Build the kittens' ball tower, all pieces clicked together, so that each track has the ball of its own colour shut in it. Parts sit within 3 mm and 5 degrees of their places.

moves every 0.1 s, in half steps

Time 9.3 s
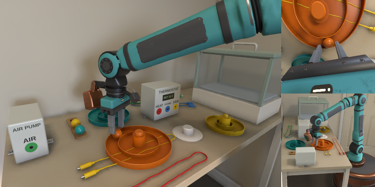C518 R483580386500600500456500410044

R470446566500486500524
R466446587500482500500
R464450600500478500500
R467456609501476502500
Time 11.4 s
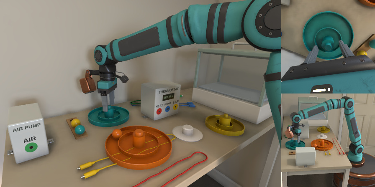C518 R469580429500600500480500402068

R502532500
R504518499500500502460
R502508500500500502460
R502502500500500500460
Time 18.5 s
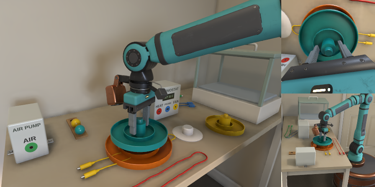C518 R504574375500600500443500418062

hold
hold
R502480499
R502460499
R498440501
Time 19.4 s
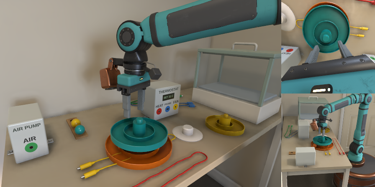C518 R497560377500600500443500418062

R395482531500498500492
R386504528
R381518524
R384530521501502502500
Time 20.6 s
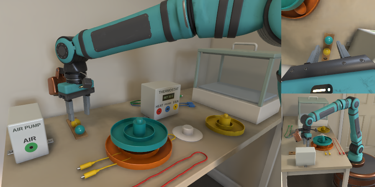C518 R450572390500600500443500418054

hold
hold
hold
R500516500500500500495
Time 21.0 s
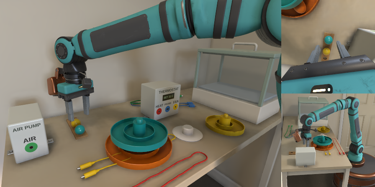C518 R449572390500600500444500417052

R500536500
R500558500
R502566499
R503558501
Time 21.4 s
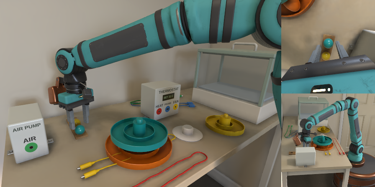C518 R449582390501600500444500417049

R503544501499500503495
R503526501
R502514499501500502495
hold
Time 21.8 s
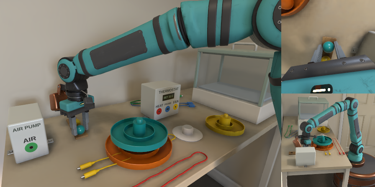C518 R449587390500600500444500417039

R502500499500500500495
hold
R504496499500500500495
hold
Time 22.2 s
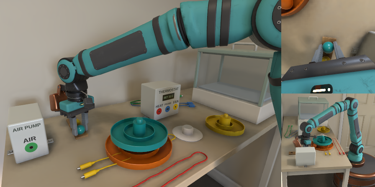C518 R449587390500600500444500417034

R502496499500500500495
R502494499
R503484501
R508470497
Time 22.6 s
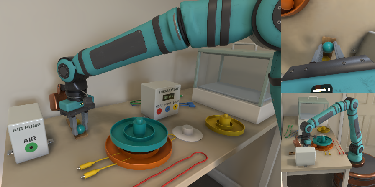C518 R449586390500600500444500417034

R519456492
R536446485
R560434481
R579424480
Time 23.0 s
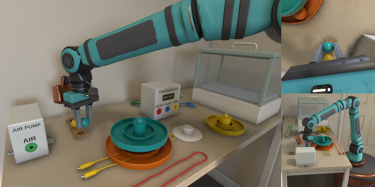C518 R456577387500600500444500417034

R599422486
R608430492
R616448493
R614462490
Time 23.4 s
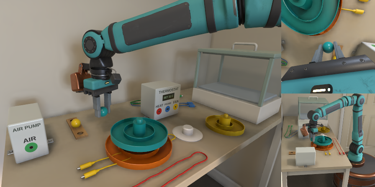C518 R474566386499600500444500417034

R603474491
R585482493
R559488498
R537492501
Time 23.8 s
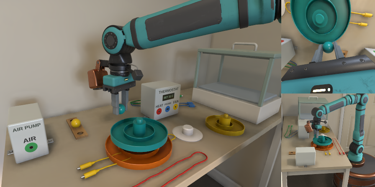C518 R488563385500600500444500417034

hold
R507496500
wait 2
R502512499
R501528497
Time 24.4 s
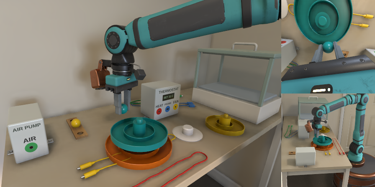C518 R489563385500600500444500417034

R501546497
R503552498
R503546501
R503536501
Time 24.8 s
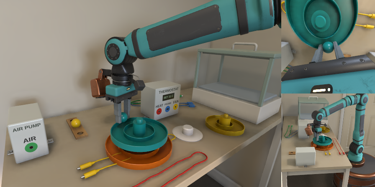C518 R489572385500600500444500417034

R502522499
R502512499
R502504499
R503500501500500500510
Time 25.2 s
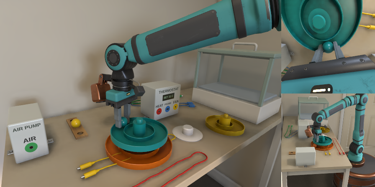C518 R489575385500600500444500417034

hold
hold
R502498499
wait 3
R502480499
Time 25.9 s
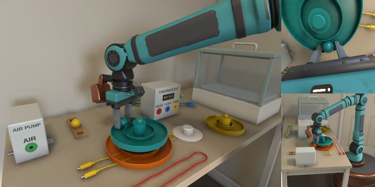C518 R489576385500600500444500417044

R504464499
R513450505
R526446514
R546442529
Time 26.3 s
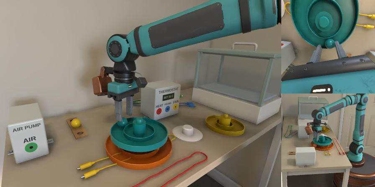C518 R491568386500600500444500417044

R566440537500500500524
R593446541
R611460535
R626478528
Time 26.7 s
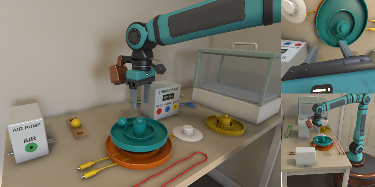C518 R507560393500600500444500417068

R630494520
R631504517
R631508515
R632512519
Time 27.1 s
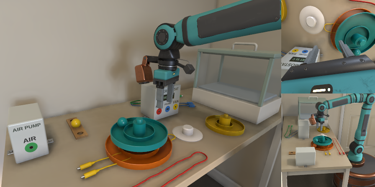C518 R529560396500600500444499417068

R629512523
R628514529
R626514533
R626516535
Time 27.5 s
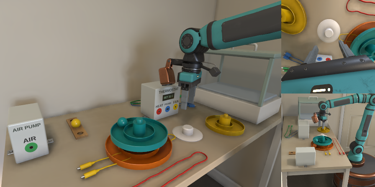C518 R552563401499600500444499417068

R625516538
R626514540
R625512538
R626512535
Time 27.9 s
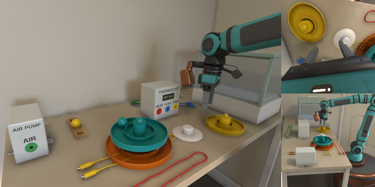C518 R573565408499600499444499417068

R622510530
R609508525
R591504520
R565504514
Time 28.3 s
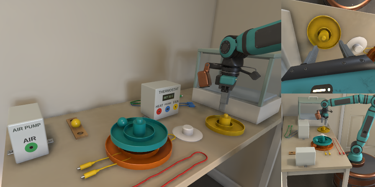C518 R591567412499600500444499417068

R542502508
R521500503
hold
hold
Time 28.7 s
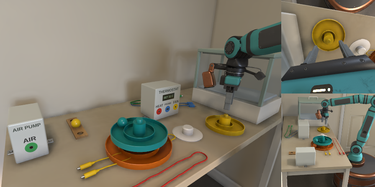C518 R595567413500600500444500417068

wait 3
R499500498
hold
hold
R501498497
hold
hold
R498518497
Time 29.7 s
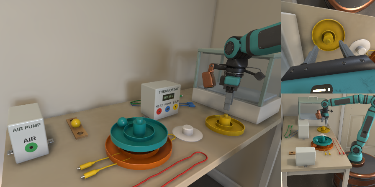C518 R595567413500600500444500417068

R498540497
R498566497
R499574498
R499570498
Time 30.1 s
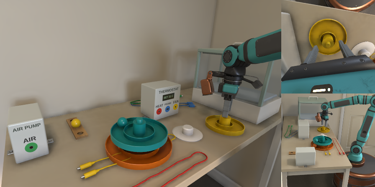C518 R594577413500600500444500417068

R500554500
R502534499
R502518499501500502460
R501508497501500502460
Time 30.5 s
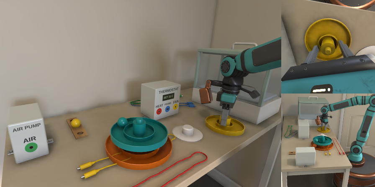C518 R594585413500600500444500417058

R499502498500500500460
R501500497500500500460
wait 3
R500500500
hold
hold
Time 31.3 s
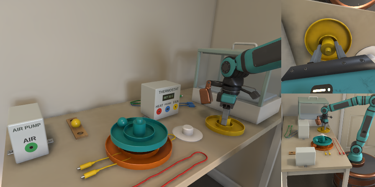C518 R594585413500600500444500417041

R499486498
R498472497
R484456491
R467444484
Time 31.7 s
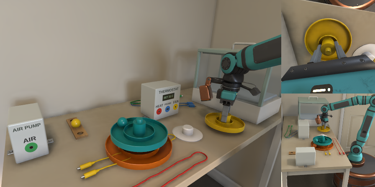C518 R593581412500600500444500417041

R446428474
R430412468
R416406463
R407412459
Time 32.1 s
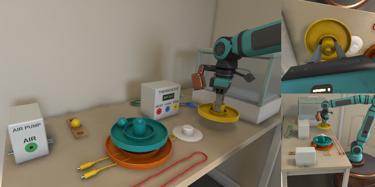C518 R581566407500600500444500417041

R396430455
R389448450
R382466447
R376482446
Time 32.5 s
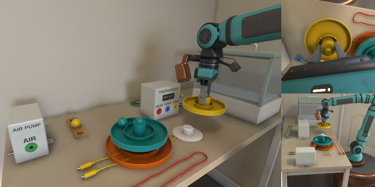C518 R561558399500600500444501417041

R375488445
R375488445
R376480446
R376474446
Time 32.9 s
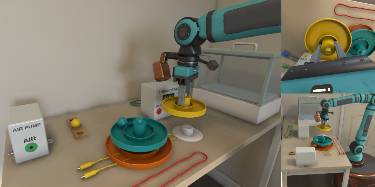C518 R540555390500600500444501417041

R377470448
R382466448
R396466455
R415470461
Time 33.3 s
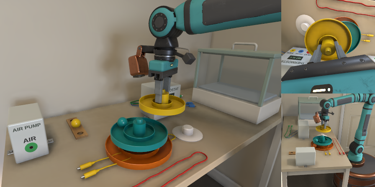C518 R520550381500600500444501417041

R440478473
R462486483
R482492491
hold
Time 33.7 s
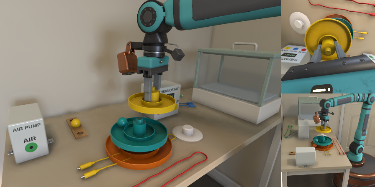C518 R513548378500600500444500417041

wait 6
R503496501
hold
hold
hold
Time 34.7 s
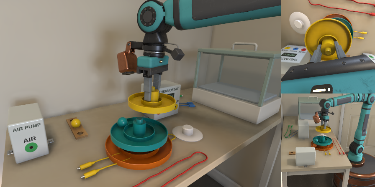C518 R513548379500600500444500417041

R488502493
R474508486
R458520480
R451530478
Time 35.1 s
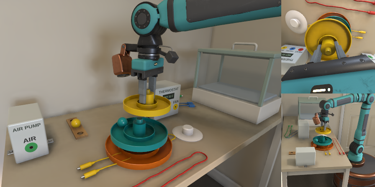C518 R508550377500600500444500417041

R462542483
R479550490
R495550496
R501542497
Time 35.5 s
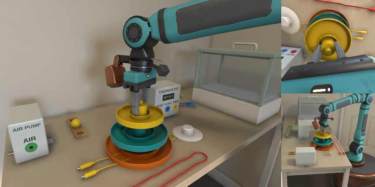C518 R504559375500600500444500417041

R502528499
R502516499
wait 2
R503510501
R503522498
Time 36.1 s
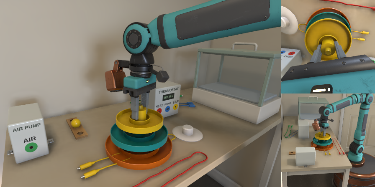C518 R504562375500600500444500417041

R503532498
R502542499
R504542499
R504540499
R504526499
R504512499
R503500498
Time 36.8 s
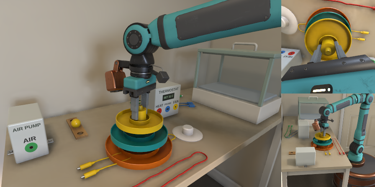C518 R504562375500600500444500417041

R503490498
R503488498
R504486499
hold
hold
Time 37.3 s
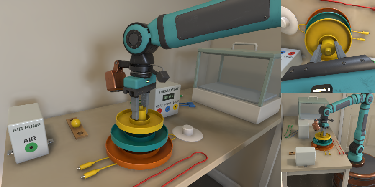C518 R504562375500600500444500417041

R502488499
hold
hold
hold
R502496499
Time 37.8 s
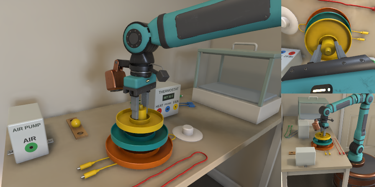C518 R504561375500600500444500417041

R502502499
R503504501
R503502501500500500521
hold
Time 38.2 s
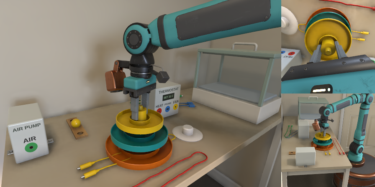C518 R504562375500600500444500417054

hold
R502500499
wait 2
R502480499
R502460499
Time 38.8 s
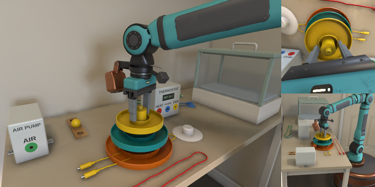C518 R504562375500600500444500417062

R498440501
R492436506
R469438521
R444450536
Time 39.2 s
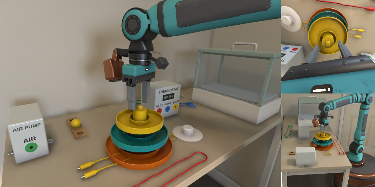C518 R502552376500600500444500417062

R416472547
R400496552500500500492
R390520551
R388534549
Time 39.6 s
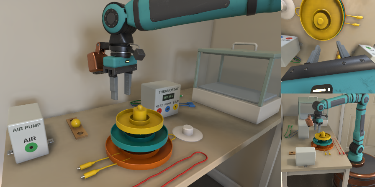C518 R486550385500600500444500417054

R391544546
R392548544
R394552543
R394556543
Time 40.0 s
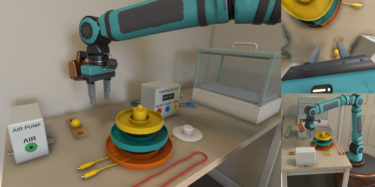C518 R466558393500600500444500417054

R396556540
R399554537
R412546531
R428536525
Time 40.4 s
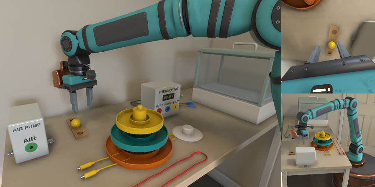C518 R448568400500600500444500417054

R451522517
R471512510
R486504505
hold
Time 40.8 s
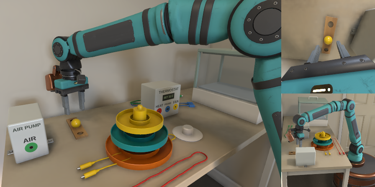C518 R441572402500600500444500417054

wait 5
R504496499
hold
hold
R503514501500500500495
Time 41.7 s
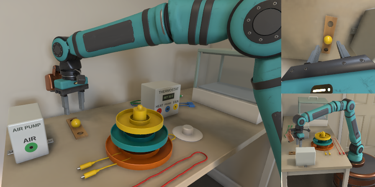C518 R441572402500600500444500417053

R504534502
R504558502
R504566502
R503558501
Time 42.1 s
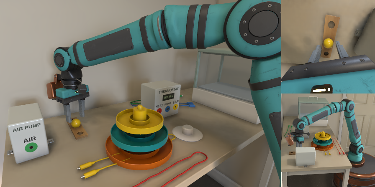C518 R441582402500600500444500417049

R503544501500500500495
R502526499
R502514499500500500495
hold
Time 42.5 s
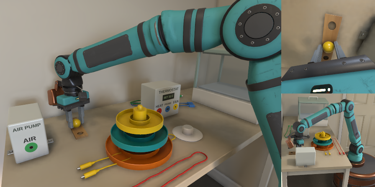C518 R441587402500600500444500417039

R503500501500500500495
hold
R503498501500500500495
hold
R502494499500500500495
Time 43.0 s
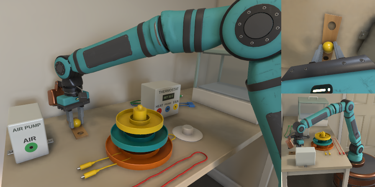C518 R441587402500600500444500417034

R503482498
R509466496
R525446488501502502500
R544434480
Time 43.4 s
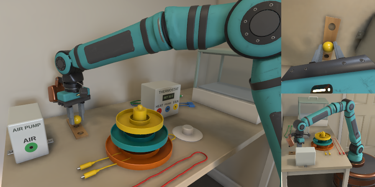C518 R443582401500600500443500418034

R573426469
R596424463
R611426460
R614428460
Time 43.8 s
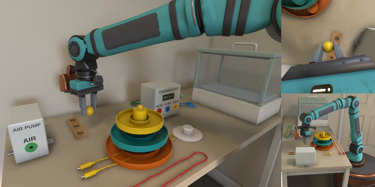C518 R459569395499600501443500418034

R615428462
R615426462
R614428460499500498500
R610434458
